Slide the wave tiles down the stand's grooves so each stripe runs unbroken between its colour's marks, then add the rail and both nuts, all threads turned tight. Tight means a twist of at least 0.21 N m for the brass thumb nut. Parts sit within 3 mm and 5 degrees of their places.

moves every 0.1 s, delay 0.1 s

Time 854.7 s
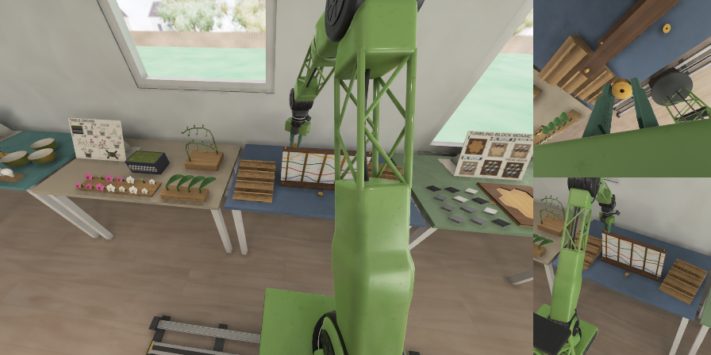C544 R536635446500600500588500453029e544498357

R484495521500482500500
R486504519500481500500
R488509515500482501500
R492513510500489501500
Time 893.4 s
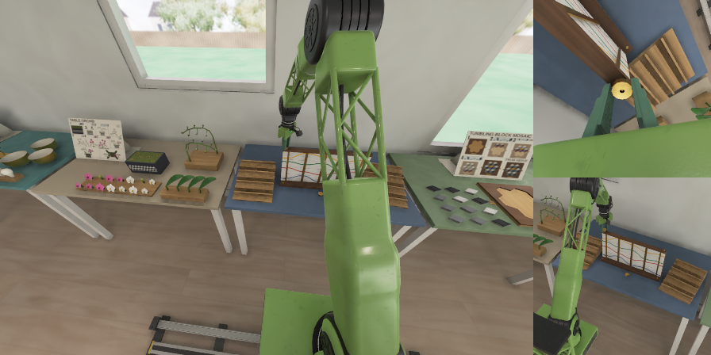C544 R527648458500600500439500421029e538510371

R500500500500539500500
R500500500500538500500
R500500500499537500500
R500500500499530500500
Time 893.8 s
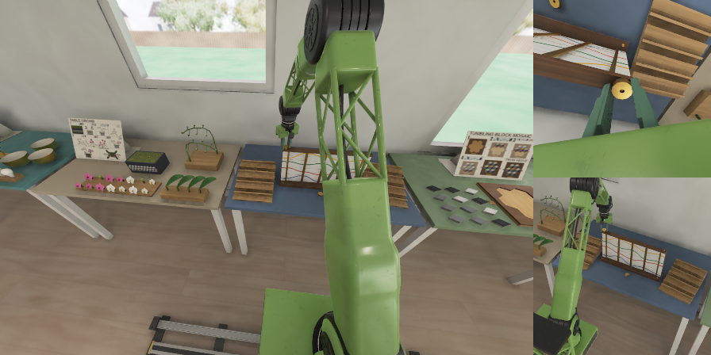C544 R527648458500600500406500466029e538510371

R500500500500522500500
R500500500500512500500
R500500500500505500500
hold
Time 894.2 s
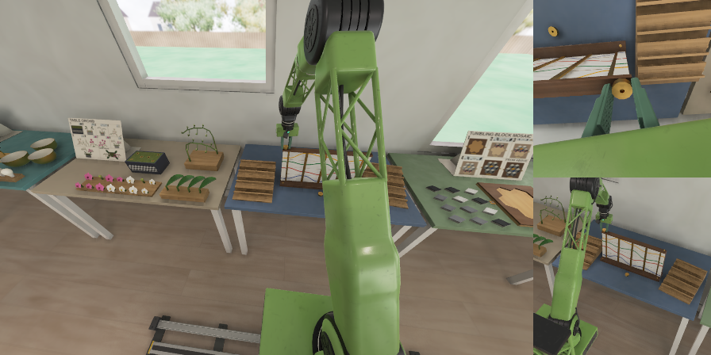C544 R527648458500600500400500493029e538510371

hold
R500500500500500500513
hold
hold
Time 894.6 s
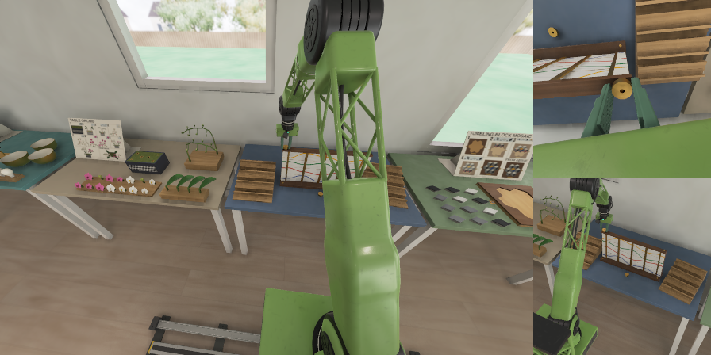C544 R527648458500600500400500493034e538510371

hold
R500499500
R500494500
R500487499500499500500
